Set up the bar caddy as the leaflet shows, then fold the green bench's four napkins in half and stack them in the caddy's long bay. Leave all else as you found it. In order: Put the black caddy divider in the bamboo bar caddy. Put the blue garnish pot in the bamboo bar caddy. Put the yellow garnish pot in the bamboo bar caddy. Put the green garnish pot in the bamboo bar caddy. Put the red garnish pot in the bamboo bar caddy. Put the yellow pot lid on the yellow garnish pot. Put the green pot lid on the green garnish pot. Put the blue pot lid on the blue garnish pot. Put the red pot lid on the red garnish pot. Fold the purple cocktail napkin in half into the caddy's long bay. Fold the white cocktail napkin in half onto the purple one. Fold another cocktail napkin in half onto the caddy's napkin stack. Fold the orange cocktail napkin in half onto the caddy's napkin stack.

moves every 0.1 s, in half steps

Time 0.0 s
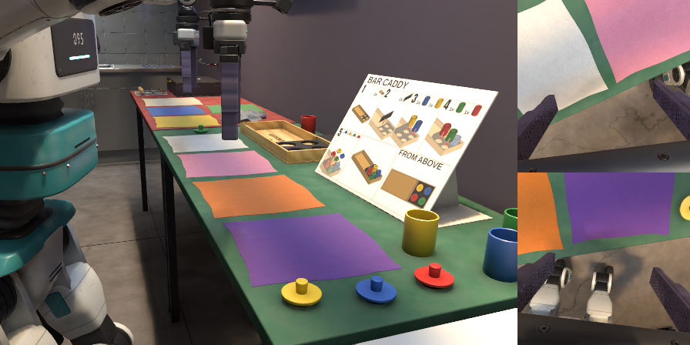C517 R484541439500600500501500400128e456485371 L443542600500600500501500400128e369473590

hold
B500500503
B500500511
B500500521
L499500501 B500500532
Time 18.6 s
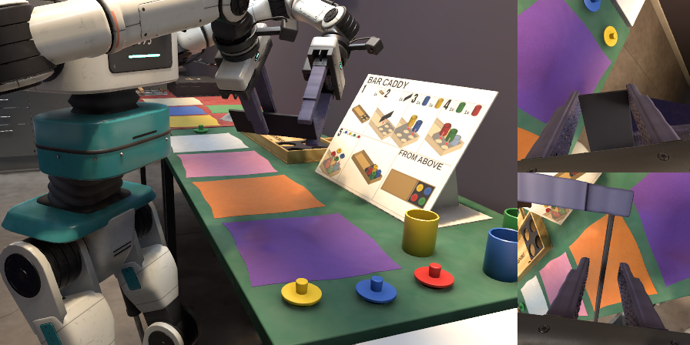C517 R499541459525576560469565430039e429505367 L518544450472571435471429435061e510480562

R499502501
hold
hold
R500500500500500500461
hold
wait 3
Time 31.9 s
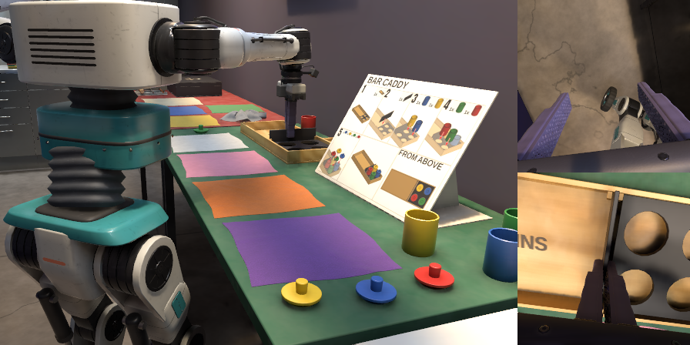C517 R522582617500600500532500405004e516508542 L339538612500600500598500521090e285493565

hold
hold
R500510500
R500512500
R500514500
R500516500
R500518500
R500520500
R500522500
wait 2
R500520500
R500518500
R500512500
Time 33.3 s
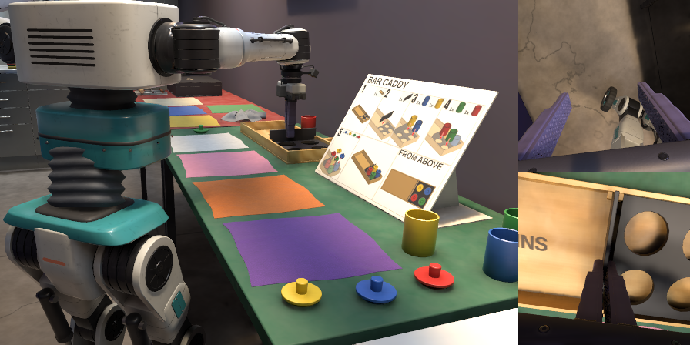C517 R521582617500600500532500405004e516508542 L339538612500600500598500521090e285493565

R500508500
R500504500
R500498500
R500496500
hold
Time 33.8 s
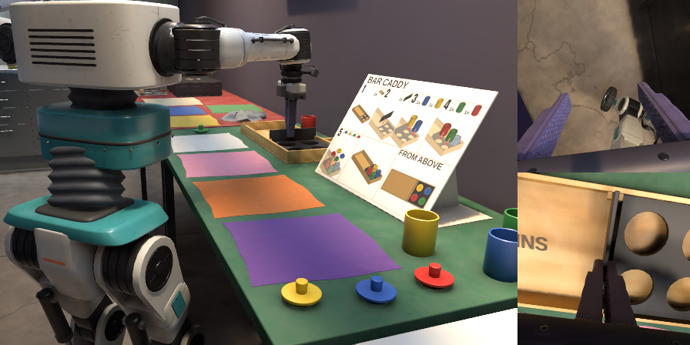C517 R522581617500600500532500405004e516508542 L339538612500600500598500521090e285493565

R500496500
hold
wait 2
R500502500
R500504500
R500508500
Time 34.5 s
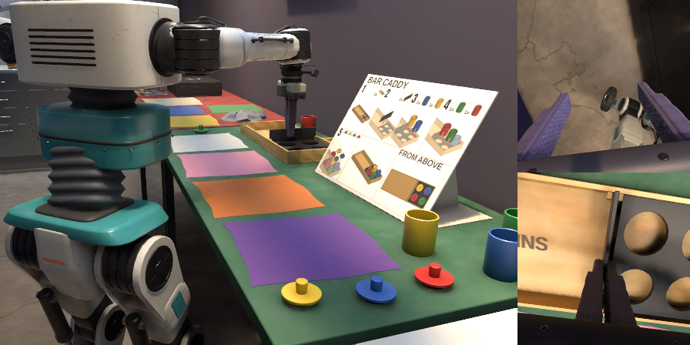C517 R522581617500600500532500405004e516508542 L339538612500600500598500521090e285493565

R499508499
R499510499
R500514500
R500518500
R500522500
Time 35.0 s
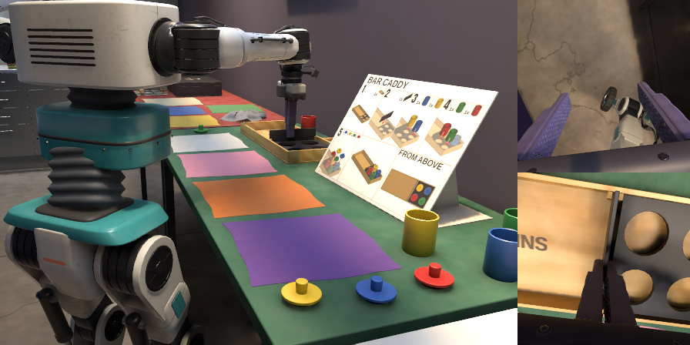C517 R522582617500600501532501405004e516508542 L339538612500600500598500521090e285493565

R500526500
R501528499
R501530499
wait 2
R500524500
R500516500
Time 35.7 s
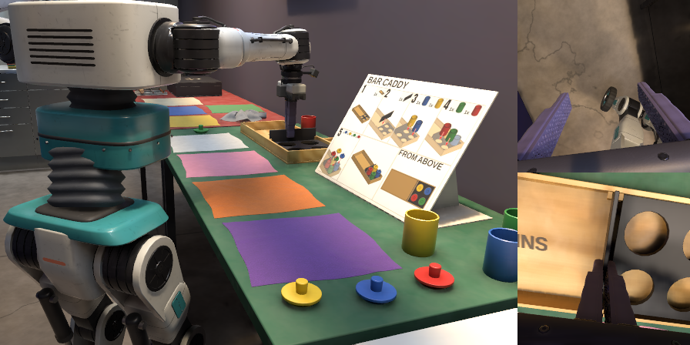C517 R521582617500600500532500405004e516509542 L339538612500600500598500521090e285493565

R501508499
R501502499
R500500500
hold
hold
R499500499500500500518
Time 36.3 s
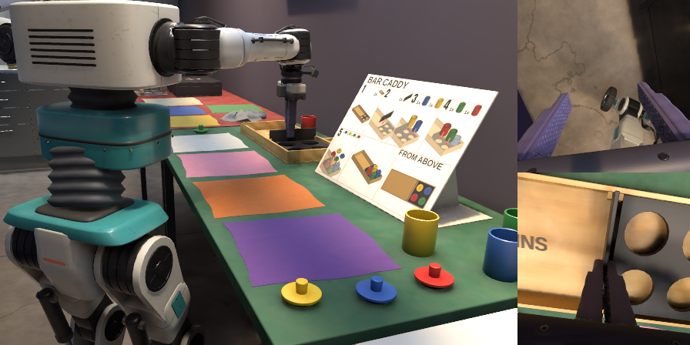C517 R522582617500600500532500405004e516508542 L339538612500600500598500521090e285493565

hold
hold
hold
hold
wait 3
R500476500
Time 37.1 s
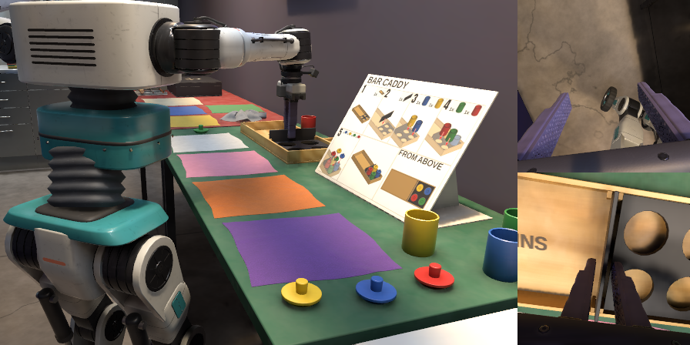C517 R521581616500600500532500405022e516508541 L339538612500600500598500521090e285493565

R500450500e500470500
R500428500e497458503
R500420494499500499503
R501424482
R503434463500500500507
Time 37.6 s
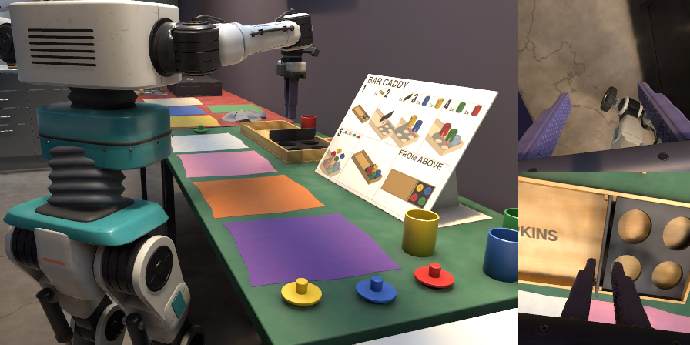C517 R522563615501600500532500405025e517498540 L339538612500600500598500521090e285493565

R505452441
R507466422499500501504
R508478409
R509484402499500501504
R508488398
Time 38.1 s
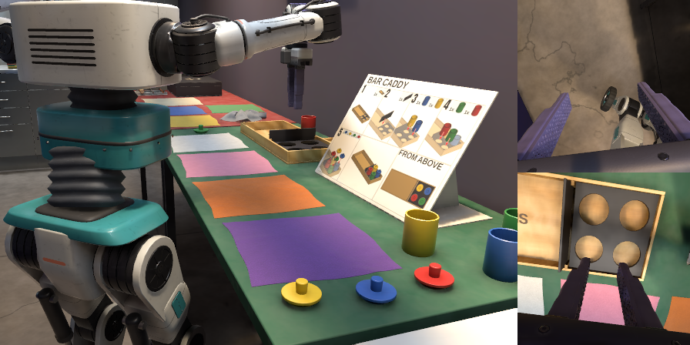C517 R524554594501600501532500405037e532494519 L339538612500600500598500521090e285493565

R507488400499500501504
R508488401
R508486401499500501504
R509488400
R509488400497500500504e512510408
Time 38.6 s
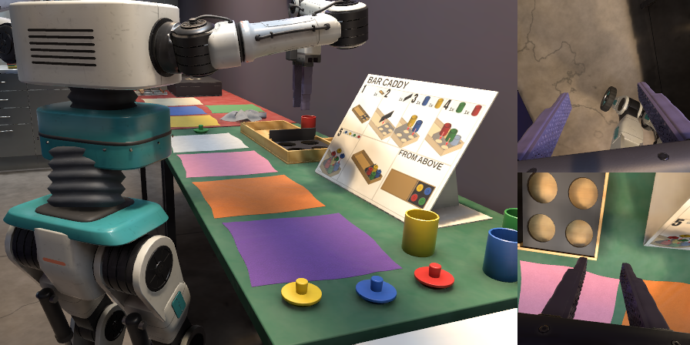C517 R526550566500600501532501405045e541496493 L339538612500600500598500521090e285493565

R512490400e505508409
R514492401497500503504e500516412
R516494401497506500500
R519496401499512499500
R523496402499516499500
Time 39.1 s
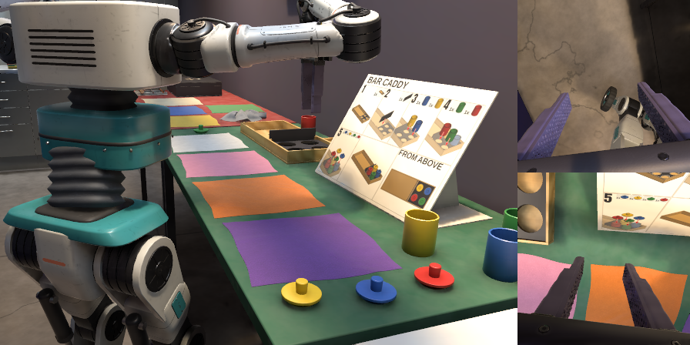C517 R530548539501600501527500404053e540502467 L339538612500600500598500521090e285493565

R525498401497516497506
R526500402497518497500
R529502402497518497503
R529504402497518497500e459528420
R529504402497518497503e450510420
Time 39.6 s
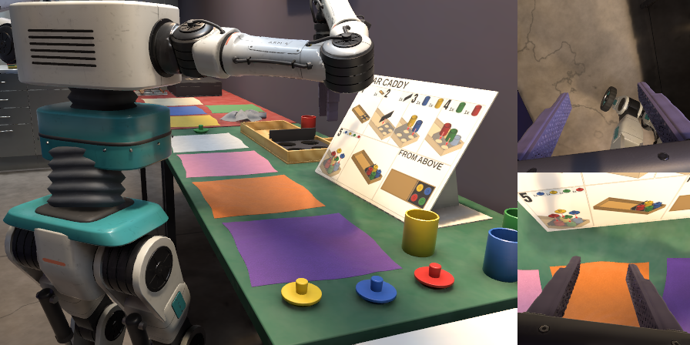C517 R536548515504600500513500401062e531513444 L339538612500600500598500521090e285493565

R529502402497518497500e443504418
R528502404499518496503e437500424
R528502404499518496500e429484424
R528502404497518497503e425470428
R526502402499518499500e419458437 Le501500501
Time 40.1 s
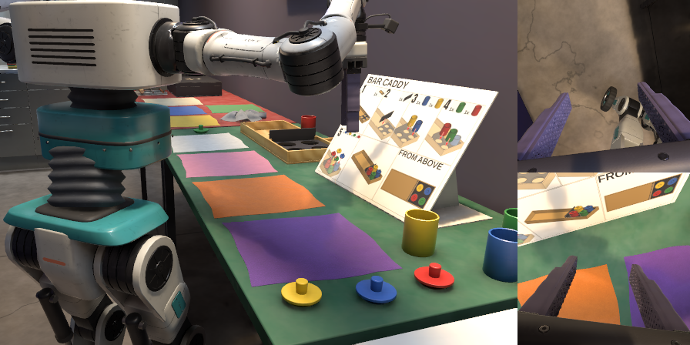C517 R545549485506600498494499400071e513510423 L339538612500600500598500521090e285493565

R528502404500518497504e415450444
R532504405499518496500e421444458
R535508408499518496503e436466471
R538508411499518496500
R542512412499518496500
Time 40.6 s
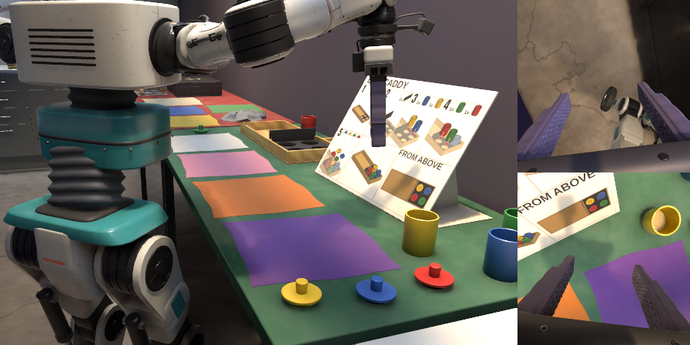C517 R554550459509600497477499403078e494500412 L339538612500600500598500521090e285493565

R545518415499516496500
R549520419499514493500
R553522421496512493500
R558524422497512494500e507514501
R562528426497512494500
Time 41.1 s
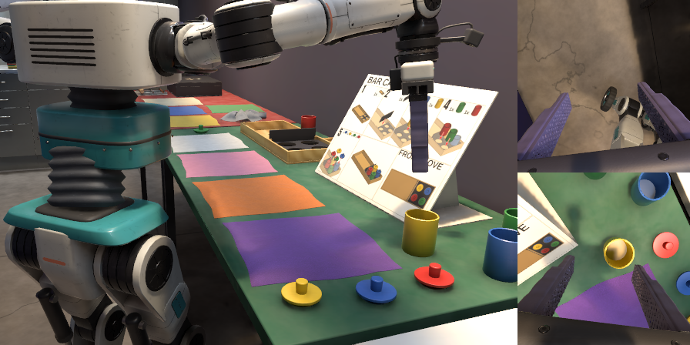C517 R567556437512599494464499407078e491502411 L339538612500600500598500521090e285493565

R565532429497512494500
R566532430496512493500
R565530432497512492500
R558528442499510493500e534516514
R549524450497508494500e528516514
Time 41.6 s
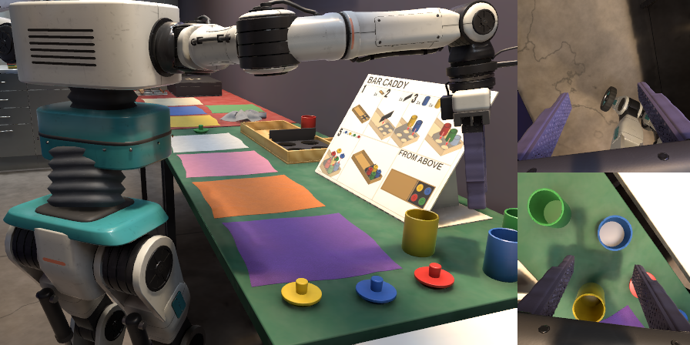C517 R584564417516598491454500411078e499505414 L339538612500600500598500521090e285493565

R539518463499506496500e524512513
R527512476497504497500
R514506489
R506502497
hold
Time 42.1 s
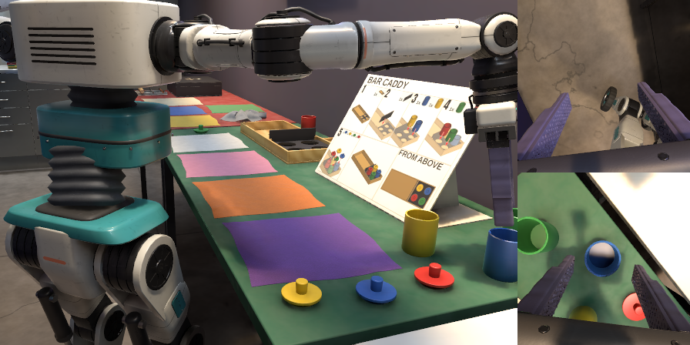C517 R590567411518598489451499413078e503506417 L339538612500600500598500521090e285493565

hold
R503512500
R504524499
R507536499501500499500
R508544497
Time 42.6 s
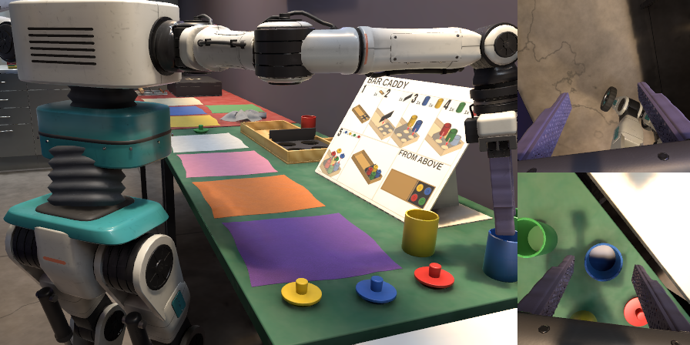C517 R591571411518598489451499413078e504508417 L339538612500600500598500521090e285493565

R510548496
R508546497
R507534499500502500500
R504520499
R501510499
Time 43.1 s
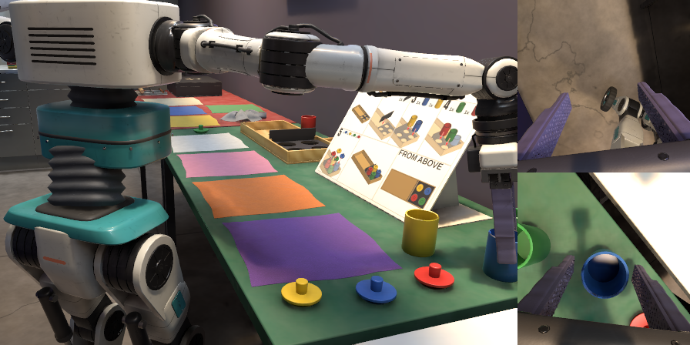C517 R594582410518598490451500413078e506511418 L339538612500600500598500521090e285493565

hold
hold
hold
R500500500500500500495
hold
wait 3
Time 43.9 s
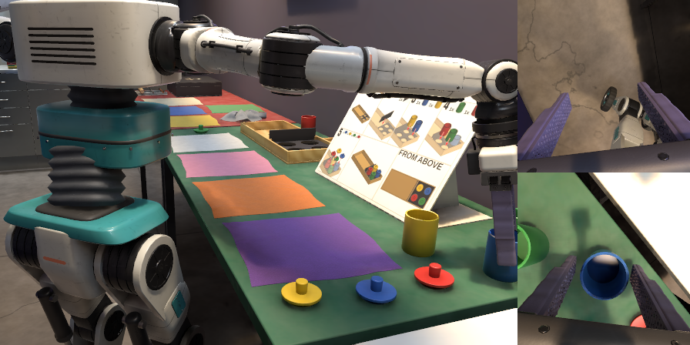C517 R594583410518598490451500413073e506511418 L339538612500600500598500521090e285493565

R500500500500500500495
hold
R500500500500500500495
hold
R500498500500500500495
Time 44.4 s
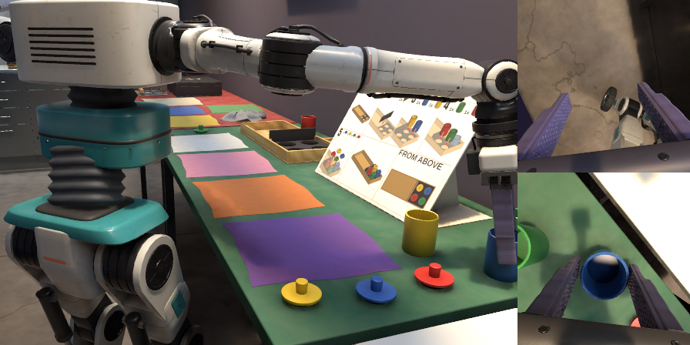C517 R594583410518598490451500413058e506511418 L339538612500600500598500521090e285493565

hold
R500500500500500500495
hold
R500502500500500500495
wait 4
R500478500e496500499
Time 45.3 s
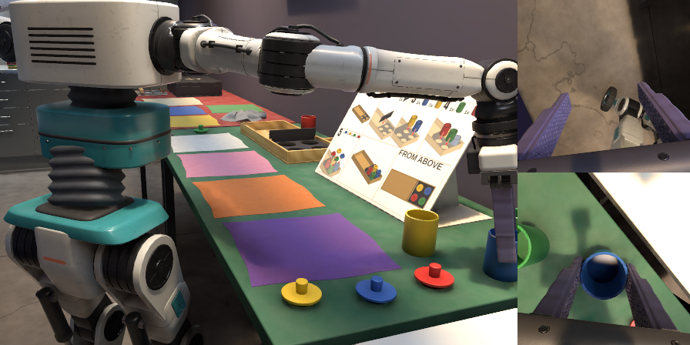C517 R593582410519598490451500413055e506511418 L339538612500600500598500521090e285493565

R500452500
R500430500
R497420503
R490422510500498500500
R482428521e487476493
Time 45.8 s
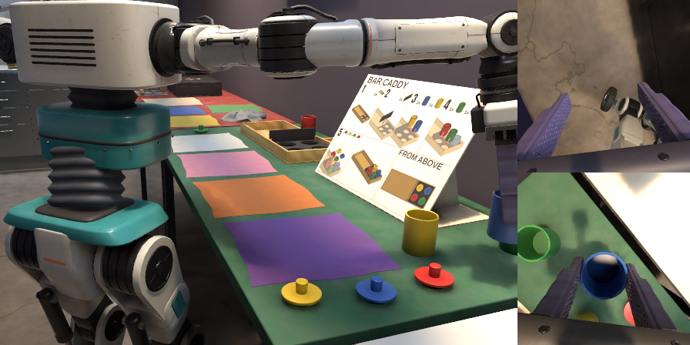C517 R592564411519598490451500413055e505504418 L339538612500600500598500521090e285493565

R468442538500492500500e474486486
R455458551501486501500e460492480
R445470561501484501500e456492479
R440478570501484501500e457498480
R435482574501484501500e460500483
